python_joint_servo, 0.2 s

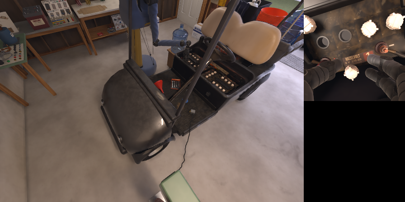R joints 2 4 55 102 5 -106 49, 399 -728 566, 1 -1 -100, -31 -95 0, 46, tips 0 -35 176, 15 34 178, -15 34 178. Torso joints 671. Base. Camera -934 -1977 1822, 29 51 -81, 87 -50 0
arm.servo_j([0.028, 0.075, 0.954, 1.788, 0.080, -1.853, 0.848])
arm.gripper.move(0.046)
arm.move_thumb(0.000, -0.035, 0.176)
arm.move_index(0.015, 0.034, 0.178)
arm.move_middle(-0.015, 0.034, 0.178)
torso.move(0.671)
base.move(0.000, 0.000, 0.000)

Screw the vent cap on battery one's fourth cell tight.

arm.servo_j([0.029, 0.030, 1.009, 1.830, -0.030, -1.864, 0.599])
